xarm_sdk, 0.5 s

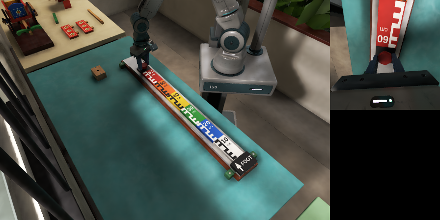R 87 -413 65, -2 0 -100, 81 -59 -1, 36. Base. Camera 998 -218 785, -65 -6 -75, -9 100 -1
arm.set_servo_cartesian([86.7, -412.5, 65.1, -179.3, 0.9, 54.2])
arm.set_gripper_position(277)
base.move(0.0, 0.0, 0.0)

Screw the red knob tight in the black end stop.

arm.set_servo_cartesian([88.3, -412.3, 64.8, -180.4, 0.5, -9.7])
arm.set_gripper_position(0)
base.move(0.0, -0.1, 0.0)
